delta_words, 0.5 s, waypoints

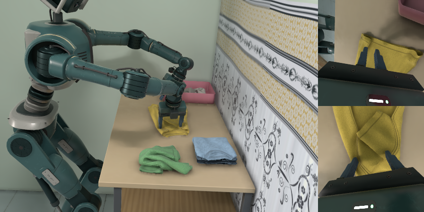R 89 625 1371, -1 94 35, 98 -6 18, 80. L 62 589 1599, -46 89 -5, 87 46 17, 21. Base. Camera 646, 2 37 93, 100 -6 0

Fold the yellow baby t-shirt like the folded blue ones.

R down 2 tipaway 0 open 1 L right 53 up 9 away 12 tipaway 1 cw 2 tipright 17 open 3 B500500500
